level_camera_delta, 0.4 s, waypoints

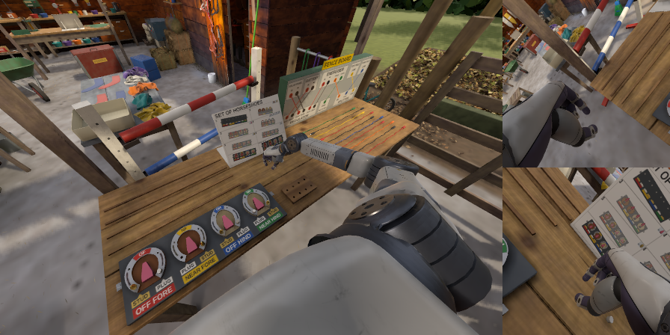R 95 639 582, 0 100 -1, -79 0 61, 13, tips 15 27 124, 15 67 126, 7 44 75, -10 40 66, -22 39 59. L -598 376 99, 0 100 0, 23 0 -97, 10, tips 15 -29 125, 15 -65 125, 7 -43 74, -10 -40 66, -21 -39 59. Base. Camera 1574, 0 75 67, 100 0 0

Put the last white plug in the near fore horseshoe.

R580523589500506499501t500500500i500500500m500500500r500500500l500499499 L500500500500500500499t501501500i500501500m500500500r500500500l500500500 B500500500
